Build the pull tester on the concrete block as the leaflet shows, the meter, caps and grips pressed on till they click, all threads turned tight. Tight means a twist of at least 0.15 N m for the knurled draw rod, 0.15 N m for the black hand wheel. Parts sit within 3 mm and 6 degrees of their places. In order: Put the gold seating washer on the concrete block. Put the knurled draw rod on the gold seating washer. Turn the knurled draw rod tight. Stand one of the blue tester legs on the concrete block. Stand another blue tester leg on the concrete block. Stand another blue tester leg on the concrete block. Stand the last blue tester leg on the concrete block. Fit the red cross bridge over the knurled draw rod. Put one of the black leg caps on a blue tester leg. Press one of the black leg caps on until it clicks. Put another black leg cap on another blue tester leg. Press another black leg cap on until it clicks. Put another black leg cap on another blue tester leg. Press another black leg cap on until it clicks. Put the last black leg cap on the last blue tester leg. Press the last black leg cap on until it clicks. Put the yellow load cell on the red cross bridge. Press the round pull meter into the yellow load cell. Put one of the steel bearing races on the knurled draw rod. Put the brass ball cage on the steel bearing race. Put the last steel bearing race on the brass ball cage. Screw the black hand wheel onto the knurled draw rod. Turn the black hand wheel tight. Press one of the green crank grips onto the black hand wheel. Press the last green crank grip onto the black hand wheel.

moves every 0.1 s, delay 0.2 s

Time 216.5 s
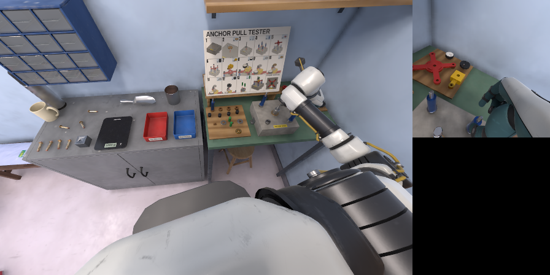C559 R610623372499596528599498512020t515523625i515571625m506543574r490540566l479539559e607595279

R437485524501498500500
R433490521501499500500
R432496519501499500500
R432500517
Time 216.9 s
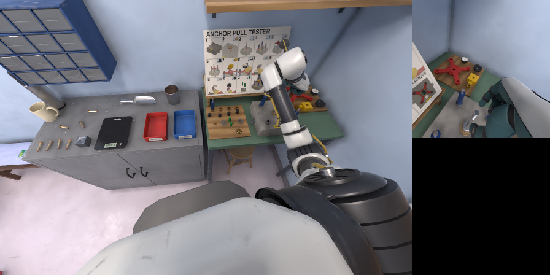C559 R590614382497595530599499515020t515523625i515571625m506544574r490540566l479539559e577611296

R432504516
R434507514
R434510513500501501500
R434514513499502501500
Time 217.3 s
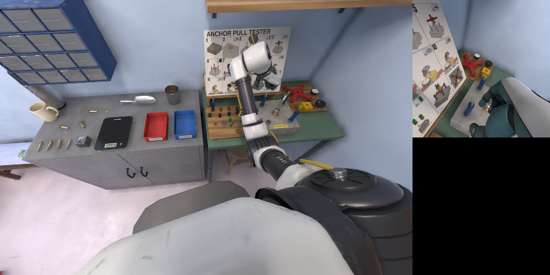C559 R564614389496595531599499516020t515523625i515571625m506544574r490540566l479539559e546614304

R435517512
R437522511499502500500
R439527511498502500500
R444532510498503500500
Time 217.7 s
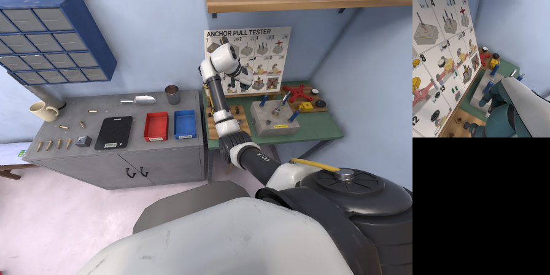C559 R539620394497596529599499514020t515523625i515571625m506544574r490540566l479539559e525610305

R454535509498502501500
R468536505498502501500
R484529502
R494516499
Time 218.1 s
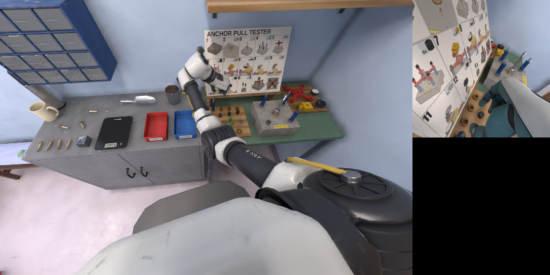C559 R517632399498596527599499511020t515523625i515571625m506544574r490540566l479539559e512602306

R499504499
hold
hold
hold
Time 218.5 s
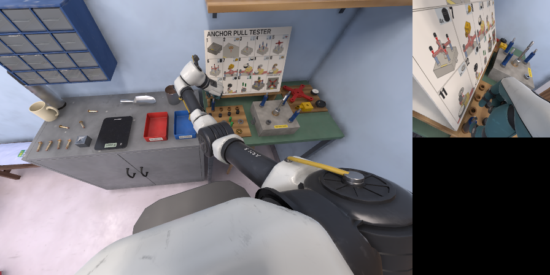C559 R513641399497597526600500510020t515523625i515571625m506544574r490540566l479539559e510601307

hold
R500498498
hold
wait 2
R499507498
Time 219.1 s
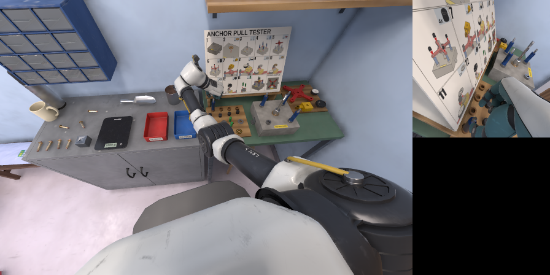C559 R513640399497597526600500510020t515523625i515571625m506544574r490540566l479539559e510601307

R499516498
R500524498
R500524499
R500521498
R500515498
